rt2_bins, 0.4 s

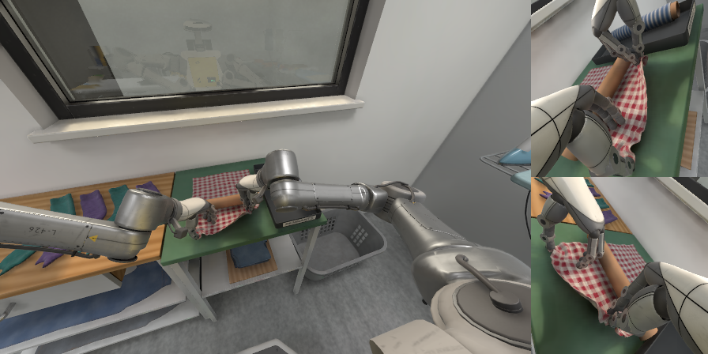R 539 -76 49, 0 -1 -100, 81 58 0, 0, tips 17 43 135, 26 54 136, 5 52 136, -11 51 132. L 516 81 16, 1 0 -100, -76 65 0, 52, tips 13 -17 134, 25 -84 136, 7 -85 135, -11 -86 131. Base. Camera 137 -22 512, 74 -20 -64, -26 -97 0

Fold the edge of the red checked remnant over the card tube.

0 128 128 128 128 128 128 255 128 128 128 128 128 128 128 128 128 128 128 128 130 125 128 128 128 128 160 129 123 128 128 134 128 128 134 128 128 134 128 128 128 128
